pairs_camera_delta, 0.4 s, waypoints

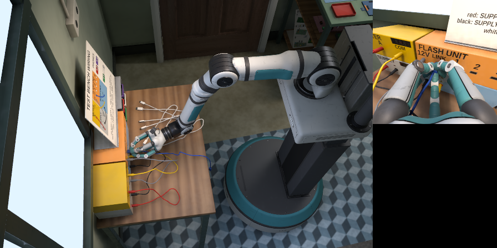R -234 117 1610, -89 45 -9, -18 -16 97, 7, tips 0 -10 146, 9 -3 145, 9 10 146, -7 9 145, -14 -6 146. Base. Camera 2360, 0 -50 -87

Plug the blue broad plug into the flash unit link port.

position x=-8 y=+0 z=-2 rotation rx=+0.0 ry=-0.1 rz=+0.2 grip=-7 thumb thumb_x=+0 thumb_y=+12 thumb_z=-7 index index_x=-16 index_y=+5 index_z=-11 middle middle_x=-11 middle_y=-14 middle_z=-11 ring ring_x=+10 ring_y=-14 ring_z=-11 little little_x=+17 little_y=+7 little_z=-10 | base forward=+0 left=+0 turn_left=+0.0
